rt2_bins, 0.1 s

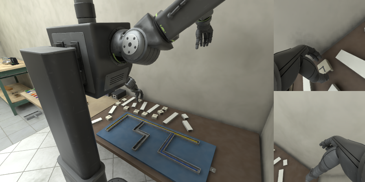R 497 -277 477, 0 0 -100, 100 0 0, 81, tips 13 -10 103, 18 89 104, 3 90 105, -11 90 102, -24 88 86. L 565 173 17, 0 -1 -100, -100 -6 1, 48, tips 13 -9 105, 20 -70 105, 5 -69 105, -8 -33 55, -18 -33 50. Base. Camera -282 -465 580, 72 56 -42, 60 -80 -5

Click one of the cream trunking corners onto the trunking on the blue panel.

0 128 128 128 128 128 128 0 128 128 128 128 128 128 128 128 128 128 128 128 128 128 128 128 128 126 128 128 128 102 128 128 128 128 128 128 128 128 128 128 128 128 128 128 128 128 128 128
